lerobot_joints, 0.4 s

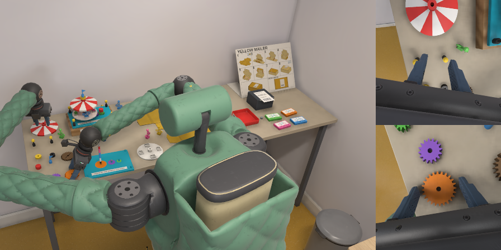R joints 91 12 -101 109 -108 55 31, 616 268 16, 14 44 -89, 96 -29 0, 74. L joints 89 49 -86 91 85 -78 13, 907 295 117, 23 -13 -97, -49 -87 0, 40. Torso joints 534. Camera -625 568 1155, 65 -49 -58, -56 -83 6
{"right_j1.pos": 90.5, "right_j2.pos": 11.9, "right_j3.pos": -101.2, "right_j4.pos": 109.5, "right_j5.pos": -107.7, "right_j6.pos": 54.6, "right_j7.pos": 30.6, "right_grip.pos": 67, "left_j1.pos": 89.0, "left_j2.pos": 48.8, "left_j3.pos": -85.8, "left_j4.pos": 91.0, "left_j5.pos": 85.5, "left_j6.pos": -78.4, "left_j7.pos": 13.2, "left_grip.pos": 36, "t1.pos": 534.0}

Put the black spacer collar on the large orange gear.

{"right_j1.pos": 91.0, "right_j2.pos": 11.9, "right_j3.pos": -101.8, "right_j4.pos": 109.6, "right_j5.pos": -108.4, "right_j6.pos": 53.9, "right_j7.pos": 31.2, "right_grip.pos": 48, "left_j1.pos": 90.4, "left_j2.pos": 46.6, "left_j3.pos": -89.9, "left_j4.pos": 89.7, "left_j5.pos": 92.7, "left_j6.pos": -94.0, "left_j7.pos": 34.8, "left_grip.pos": 39, "t1.pos": 535.1}
